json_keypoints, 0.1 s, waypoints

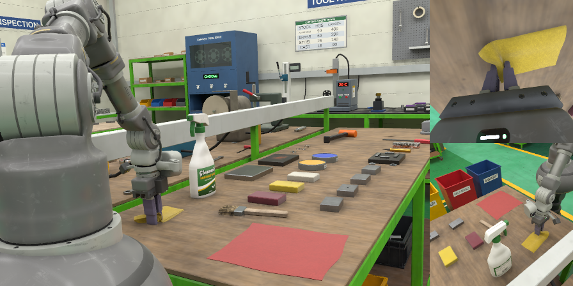R 504 257 864, 10 1 -100, 99 14 10, 15. Camera -303 -473 1213, 83 54 -14, 54 -84 -5
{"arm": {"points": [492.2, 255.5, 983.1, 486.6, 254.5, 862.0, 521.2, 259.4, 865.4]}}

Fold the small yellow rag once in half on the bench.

{"arm": {"points": [493.8, 255.4, 979.7, 491.2, 255.1, 859.0, 518.1, 258.9, 861.5]}}
